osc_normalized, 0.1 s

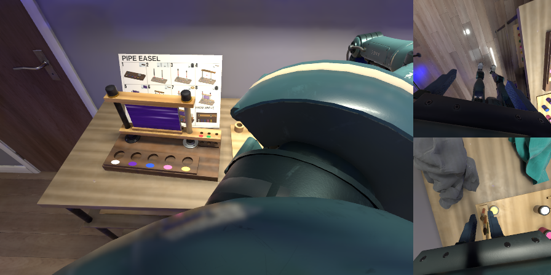R -46 -820 173, -22 -14 -97, -54 84 0, 26. L 376 180 337, 0 0 -100, 0 -100 0, 110. Base. Head -56 48. Camera 73 -65 594, 37 -55 -74, -83 -56 0

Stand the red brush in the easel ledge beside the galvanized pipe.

[-0.003, -0.003, -0.049, 0.000, 0.000, 0.000, 0.53, 0.000, 0.000, 0.000, 0.000, 0.000, 0.000, -1.00, 0.000, 0.000, 0.000, 0.000, 0.000]
